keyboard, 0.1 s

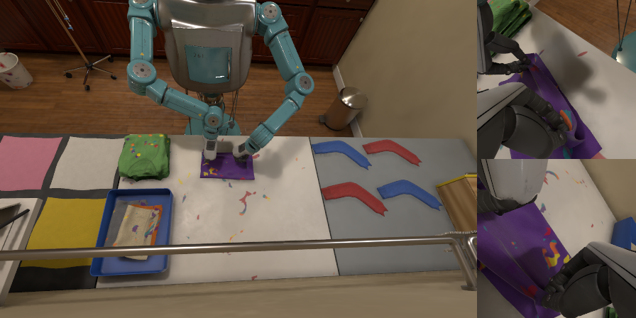R -62 872 447, -20 96 21, -2 21 -98, 0, tips 16 39 125, 21 51 126, 5 47 125. L 107 873 448, 33 94 5, 94 -33 4, 0, tips 15 -46 121, 22 -53 125, 2 -52 124. Base. Camera 905, 8 89 45, 100 -9 0

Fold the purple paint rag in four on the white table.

R> f2 s1 L> f2
